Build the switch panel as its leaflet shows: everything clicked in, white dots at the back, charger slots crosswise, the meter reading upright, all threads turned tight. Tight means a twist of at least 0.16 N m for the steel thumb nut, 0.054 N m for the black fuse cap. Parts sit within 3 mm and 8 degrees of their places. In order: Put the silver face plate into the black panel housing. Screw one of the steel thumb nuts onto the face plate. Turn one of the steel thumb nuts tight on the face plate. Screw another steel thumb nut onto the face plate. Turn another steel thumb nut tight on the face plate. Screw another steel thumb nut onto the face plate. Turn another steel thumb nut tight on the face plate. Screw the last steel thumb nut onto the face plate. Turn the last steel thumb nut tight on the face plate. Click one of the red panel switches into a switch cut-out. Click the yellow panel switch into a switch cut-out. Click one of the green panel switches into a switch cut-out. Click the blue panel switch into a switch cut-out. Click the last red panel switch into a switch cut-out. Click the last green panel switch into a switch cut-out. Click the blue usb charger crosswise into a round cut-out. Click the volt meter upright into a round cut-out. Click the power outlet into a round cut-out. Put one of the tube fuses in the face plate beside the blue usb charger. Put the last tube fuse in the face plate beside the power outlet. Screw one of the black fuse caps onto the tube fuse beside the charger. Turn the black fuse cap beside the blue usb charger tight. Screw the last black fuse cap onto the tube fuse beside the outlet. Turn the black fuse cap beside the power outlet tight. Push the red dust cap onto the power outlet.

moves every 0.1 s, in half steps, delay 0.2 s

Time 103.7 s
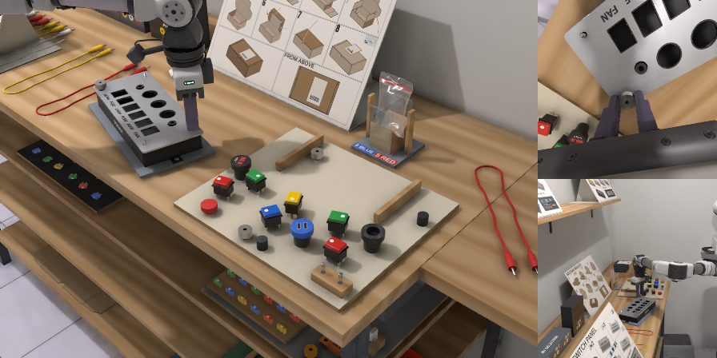C536 R457663525500600500493500600022e368598530

R501502499497624500500
R501502499497624500500
R501502499497626500500
R501502499497626500500
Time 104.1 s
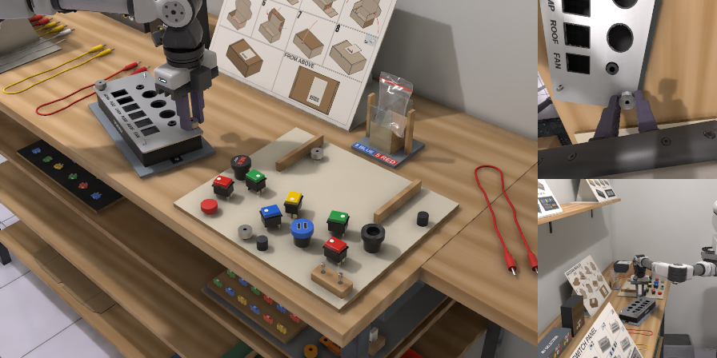C536 R457663525500600501571500570022e367601530

R501502499497624500500
R501502499497624500500e501516501
R501502499499626501500
R501502499499626501500
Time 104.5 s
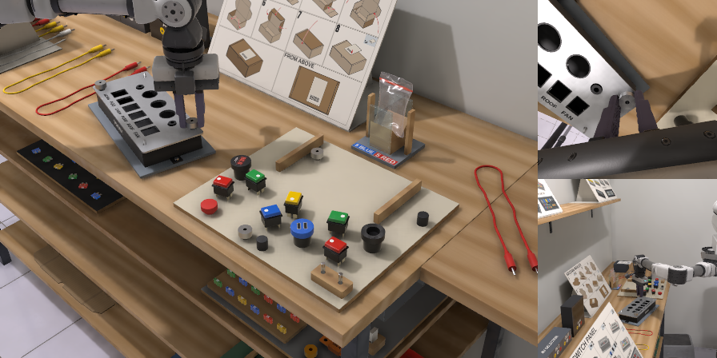C536 R457663525500600500600500491022e367603530

R501502499497624500500
R501502499497624500500
R501502499499618499500
R501502499499578499500
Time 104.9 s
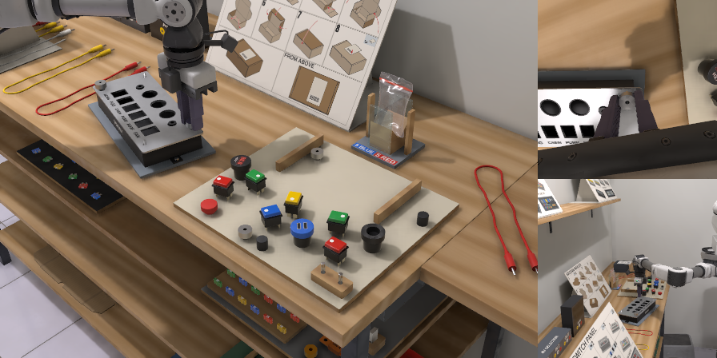C536 R457663525500600500558500418022e367605530

hold
hold
hold
R501502499500500500510
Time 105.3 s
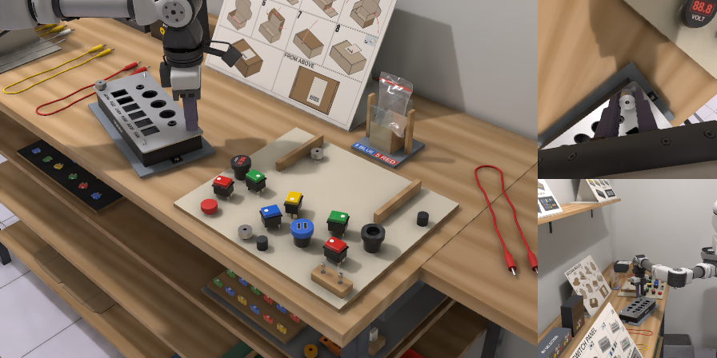C536 R457663525500600500506500400022e367607530

R501502499500500500507
hold
hold
R500500500500474500500
R500500500500430500500
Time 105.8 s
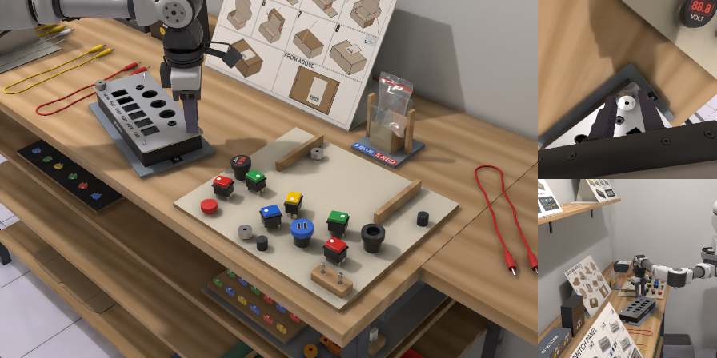C536 R457663525500600501505501400032e367607531

R500500500500394500500e500498500
R500500500500380500500
R500500500501378499500
R500500500503378500500
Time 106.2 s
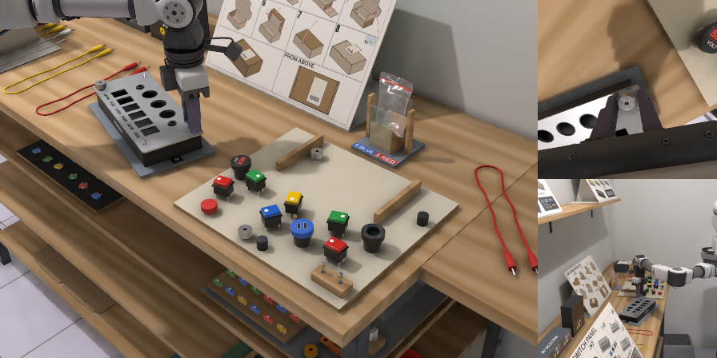C536 R457663525500600500545500410029e367606530

R500500500501378501500
R500500500500378500500e500496500
R500500500501378499500
R500500500501378499500
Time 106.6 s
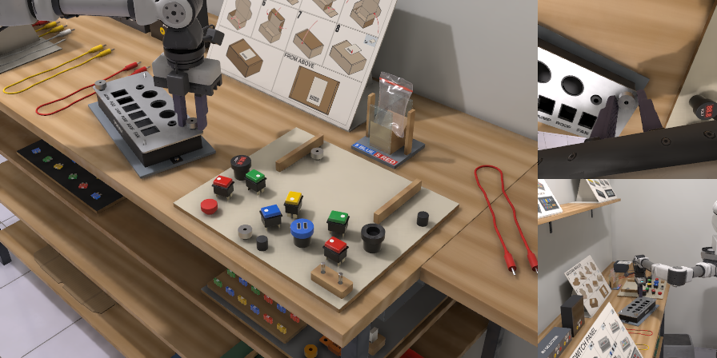C536 R457663525500600500597500474029e368604530

R499500501501378501500
R500500500500378500500
R500500500500378500500
R500498500503378500500
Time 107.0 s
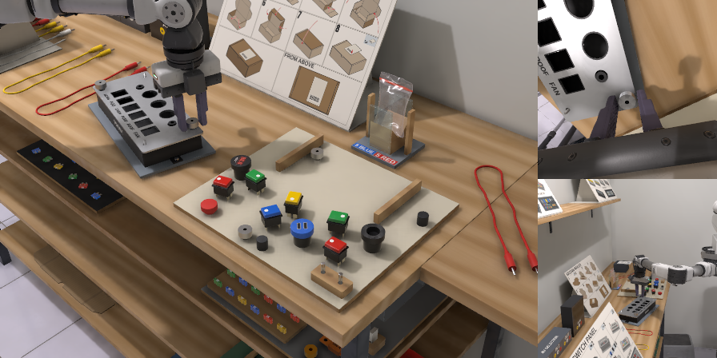C536 R457663525500600500583500555029e367602530

R500498500503378500500
R500500500501378499500e500490497
R499500501500378500500
R500500500500378500500
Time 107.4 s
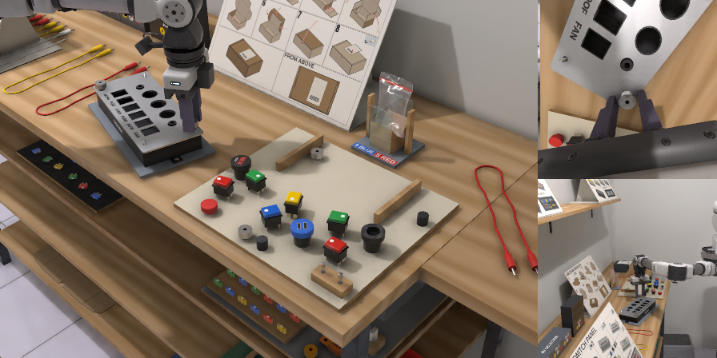C536 R457663525500600500514500599029e368599530

R500500500501378501500
R500500500503378500500
R501500501503378500500e501486499
R500500500501380499500
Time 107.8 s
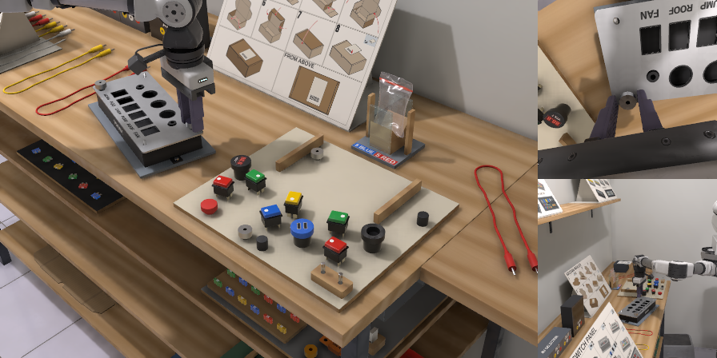C536 R457663525500600500435500576029e368596529

R500500500500380500500
R500500500500378500500
R500500500501378501500
R500500500503378500500
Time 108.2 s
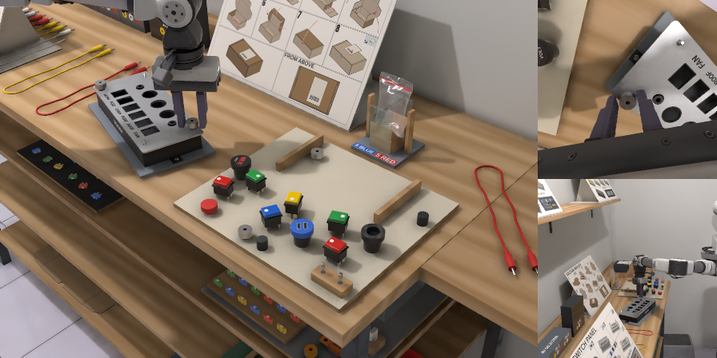C536 R457663525500600500400500502029e368592529

R500498500501404499500e501486496
R500498500500448500500
hold
hold
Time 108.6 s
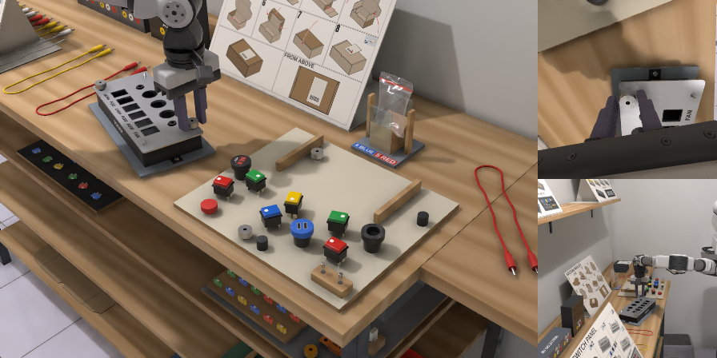C536 R457663525500600500428500430029e369588528

hold
R500500500500500500472
hold
hold
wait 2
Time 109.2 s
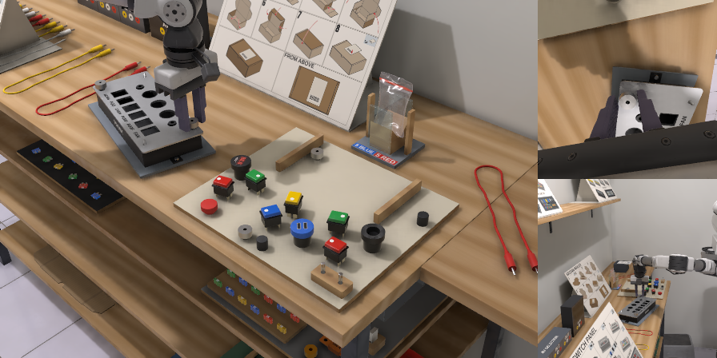C536 R457663525500600500434500425029e369588528

hold
R500500500500526500500
R500500500500570500500
R500500500499606499500
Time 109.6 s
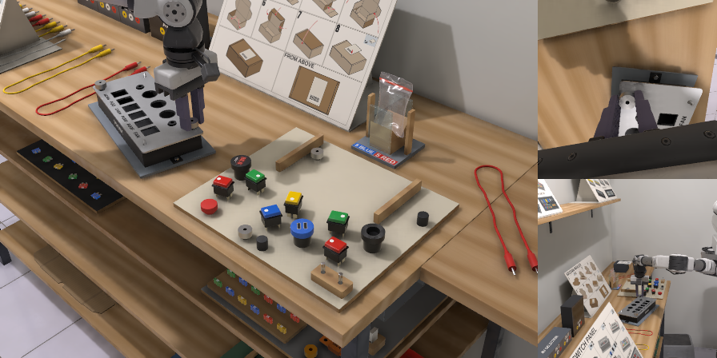C536 R457663525500600500433500426022e369588528

R500500500499620499500
R500500500497622500500
R500500500499622501500
R500500500499622499500
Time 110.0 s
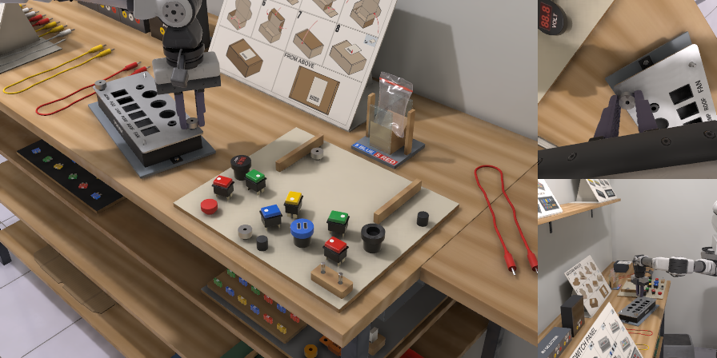C536 R457663525500600500401500488022e368591528

R501502499499622499500
R500502500499622501500
R501502499499622501500
R501502499497622500500
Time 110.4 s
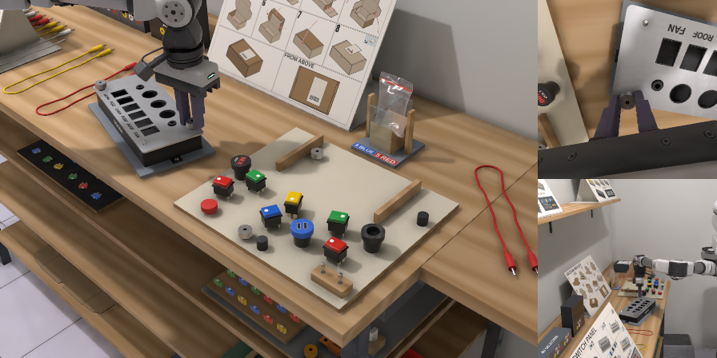C536 R457663525500600500425500566021e367595529

R501502499499622499500
R501502499499622499500e497524503
R501502499497622500500
R501502499497622500500
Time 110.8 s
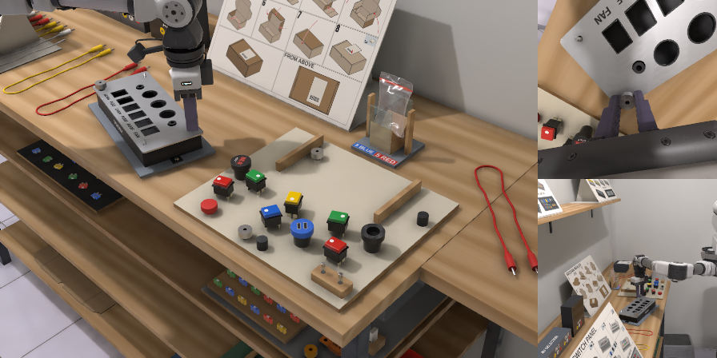C536 R457663525500600501500499600021e367598530

R501502499497622500500
R501502499497622500500
R501502499497622500500
R501502499497622500500
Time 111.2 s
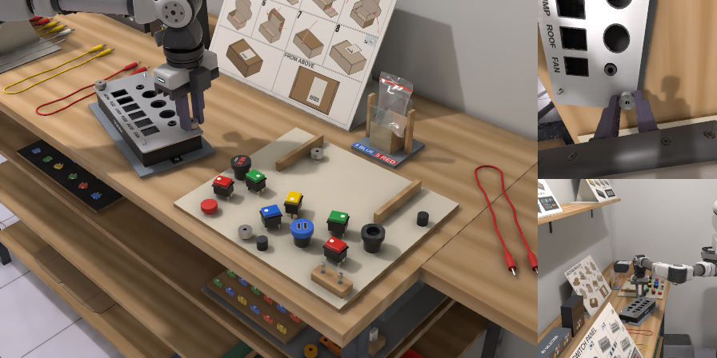C536 R457663525500600500575499566021e367601530

R501502499499622501500
R501502499499622501500
R501502499497622500500
R501502499497622500500
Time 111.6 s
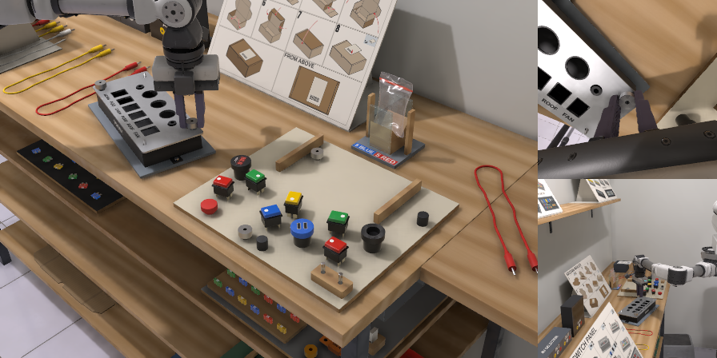C536 R457663525500600500599500488021e367604530

R501502499497622500500
R501502499499622499500
R501502499499622499500
R501502499499598499500e500512500
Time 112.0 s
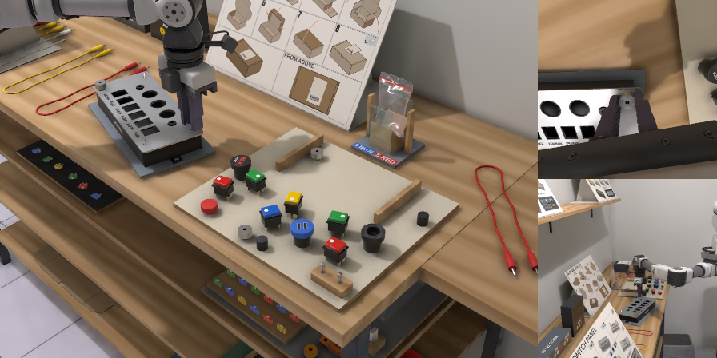C536 R457663525500600500557500418021e367605530

R501502499500552500500
R501502499500516500500
hold
hold
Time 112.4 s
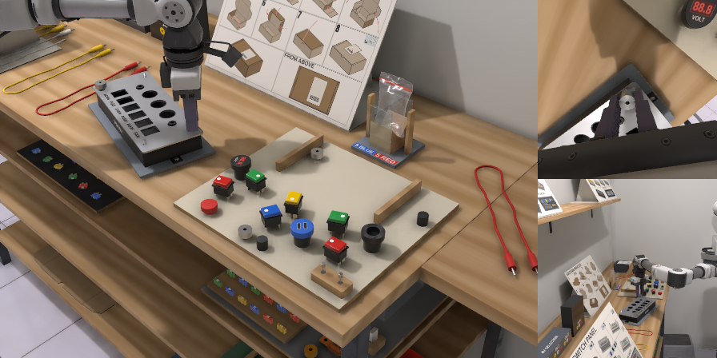C536 R457663525500600500506500400021e367607530

R501502499499500501510
R501502499499500501508
hold
hold
R500500500500490500500
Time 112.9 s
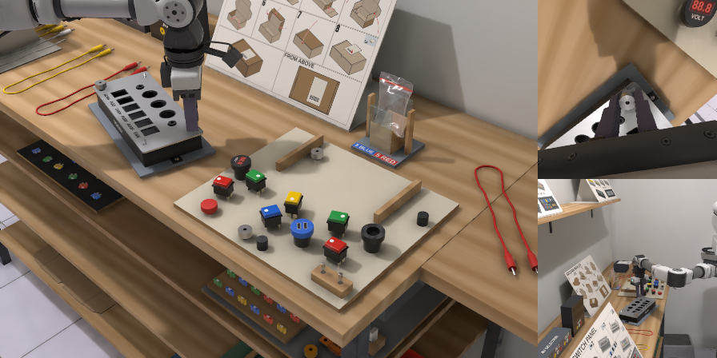C536 R457663525499600500505500400021e368607531

R497500500501452499500
R497500500501410499500
R500500500500384500500e500498500
R501500501500378500500
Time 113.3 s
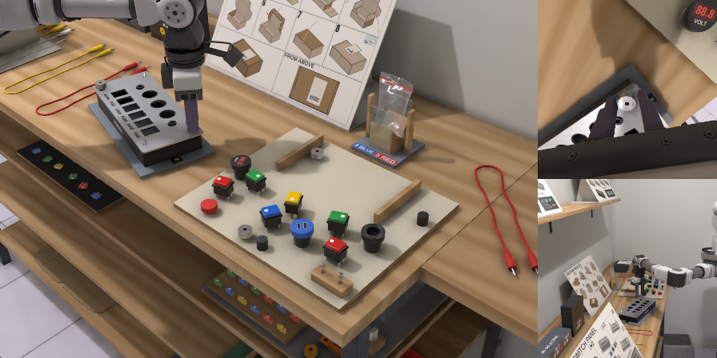C536 R457664525500600500517500401031e368607531

R501500501501378501500
R500500500503378500500
R500498500503378500500
R500500500501378499500e499492499
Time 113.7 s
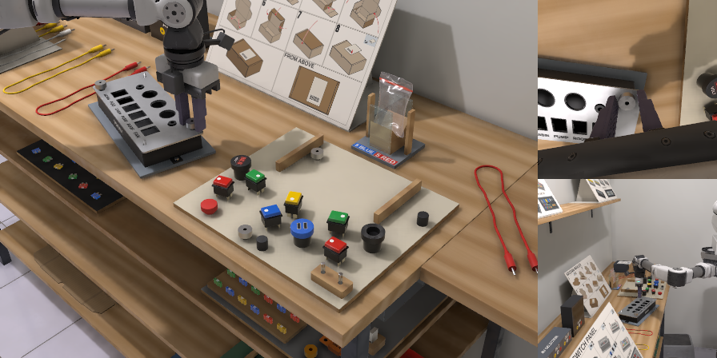C536 R457664525500600500584500445029e367605530

R500500500500378500500
R500500500500378500500
R500500500501378501500e500494500
R500500500503378500500
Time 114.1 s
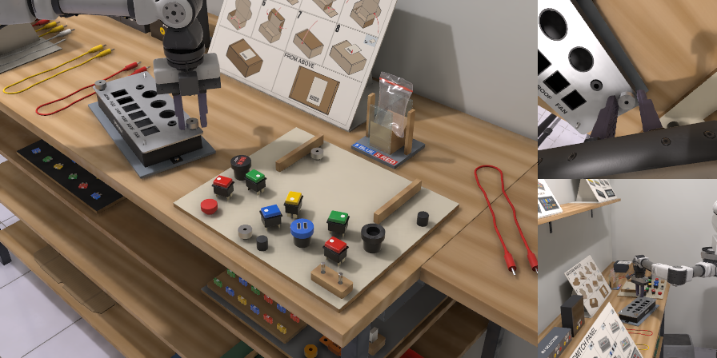C536 R457664525500600500596500526029e367603530

R500500500501378499500
R500500500501378499500
R500500500500378500500
R500500500501378501500
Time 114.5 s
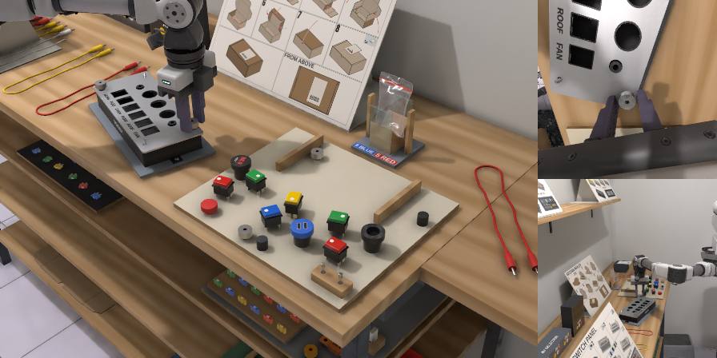C536 R457664525500600500544500590029e367601530

R499500501501378501500
R500500500503378500500
R500500500501378499500e500488497
R500498500501380499500
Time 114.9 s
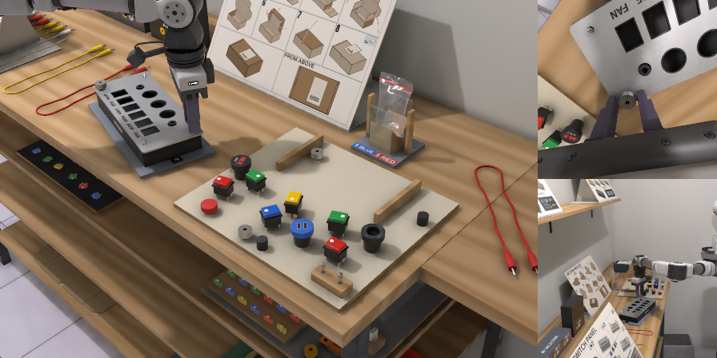C536 R457664525500600500462500592029e368597530

R500500500500378500500
R500500500501378501500
R500500500501378501500e503482497
R500498500503378500500
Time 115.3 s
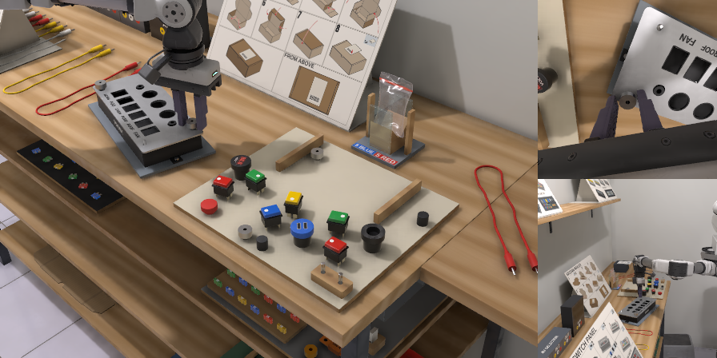C536 R457663525500600500406500533029e368594529

R500500500501378499500
R500500500501386499500
R500500500500426500500
hold
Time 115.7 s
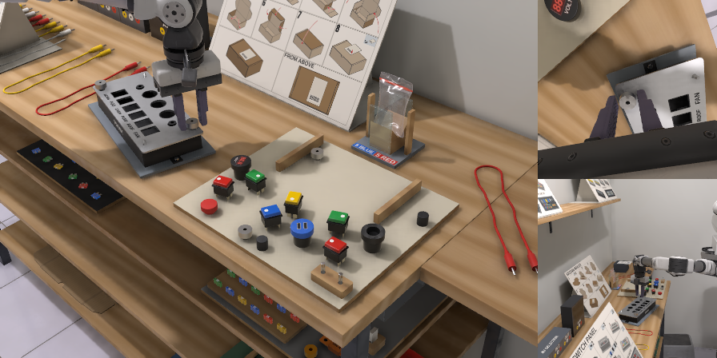C536 R457663525500600500413500451029e368590528

R500500500500494500500
hold
R500500500500500500500
R500500500500502500471
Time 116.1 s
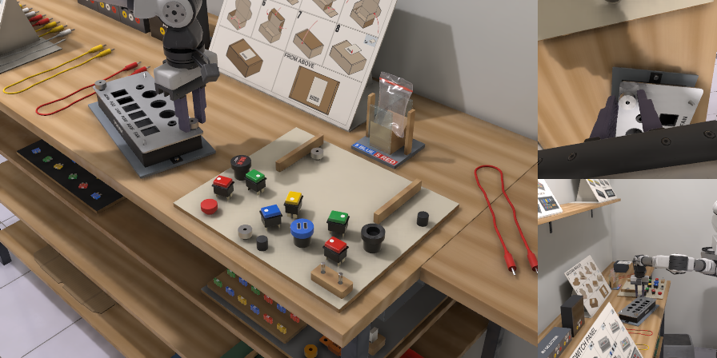C536 R457664525500600500433500425029e369588528

hold
R500500500500500500500
hold
hold
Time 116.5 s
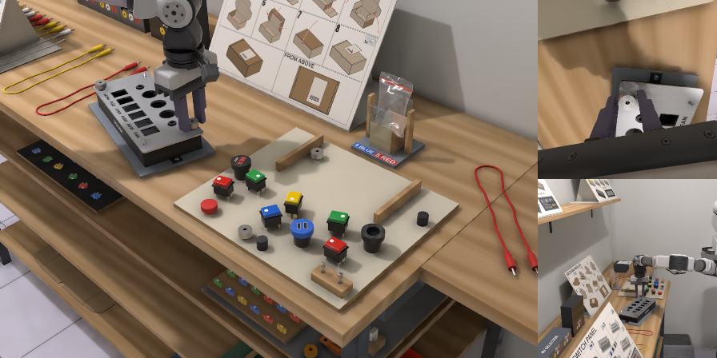C536 R457664525500600500433500426026e369588528

hold
R500500500500526500500e497512503
R500500500500570500500
R500500500499606501500
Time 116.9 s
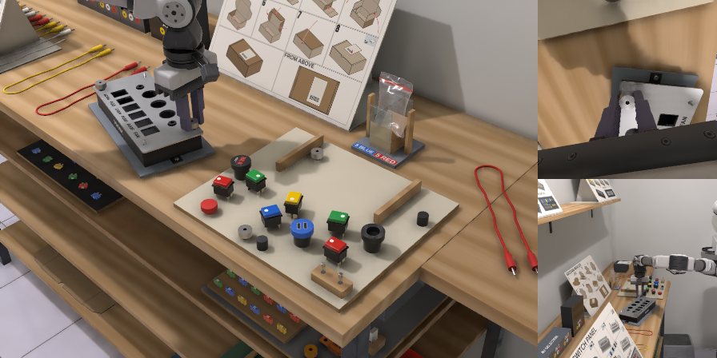C536 R457664525500600500433500426021e369588528

R500500500499620501500
R500500500497622500500
R500500500497622500500
R500500500499622501500
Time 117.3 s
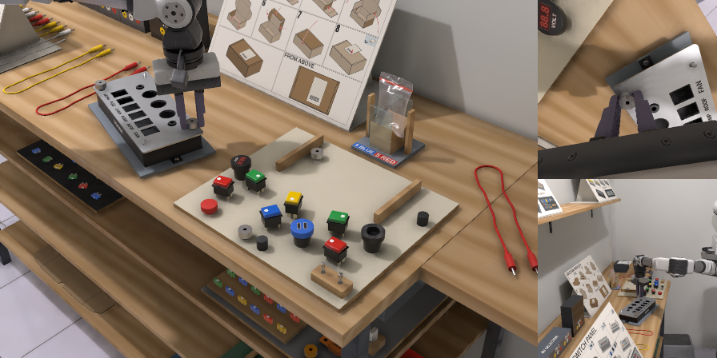C536 R457664525500600501401500488021e368592528

R500500500499622501500
R500500500499622501500
R500500500497622500500
R501500499497622500500
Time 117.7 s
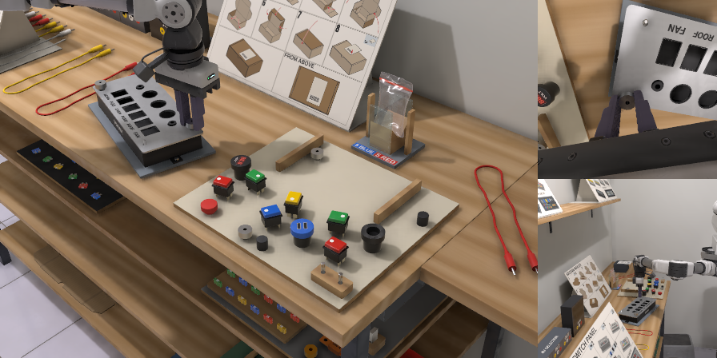C536 R457664525500600500425500567021e367595529

R501500499497622500500
R501500499497622500500
R501500499497622500500
R501500499497622500500
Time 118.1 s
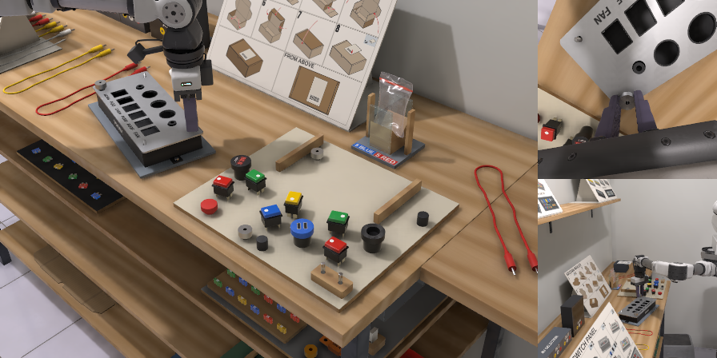C536 R457664525500600500500500600021e367598530

R501500499497622500500
R501500499497622500500
R501502499497622500500
R501502499497622500500
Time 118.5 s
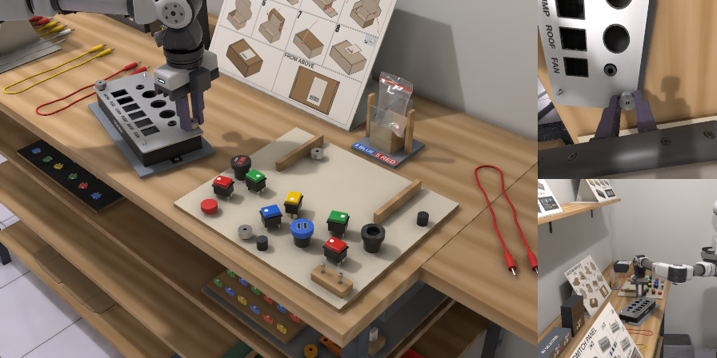C536 R457664525500600501575499566021e367601530

R501502499497622500500e501518501
R501502499496622502500
R501502499497622503500
R501502499499622501500
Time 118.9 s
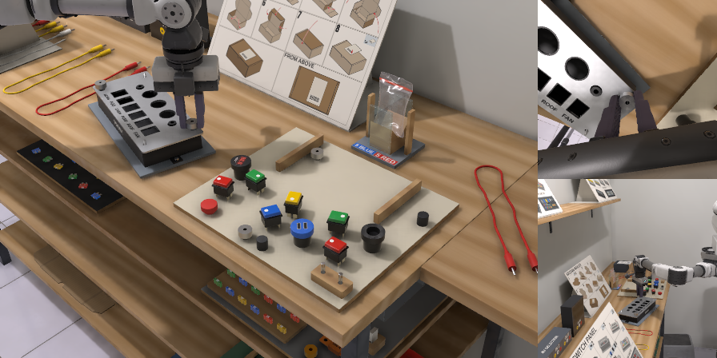C536 R457664525501600501599499488021e367604530

R501502499497622500500
R501502499497622500500
R501502499497622500500
R501502499499596499500
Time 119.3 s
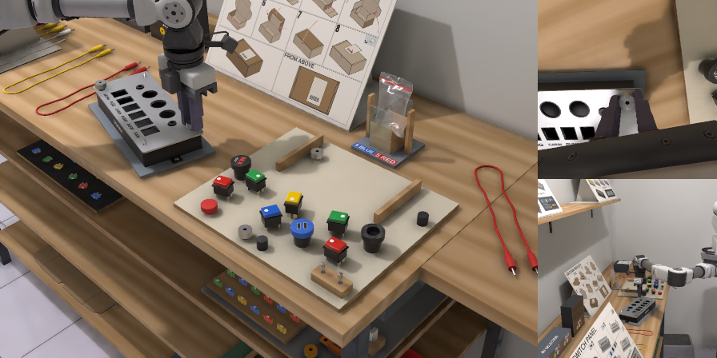C536 R457664525500600500557500418021e367606530

R501502499499552499500
hold
hold
hold
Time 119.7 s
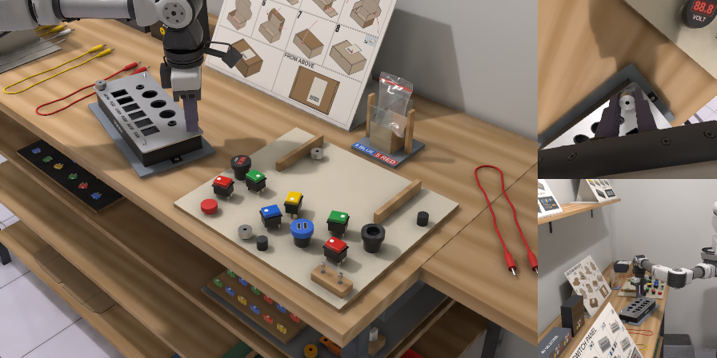C536 R457664525500600500506500400021e367607531

R501502499500500500510
R501502499500500500508
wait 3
R500500500
R499498501500474500500
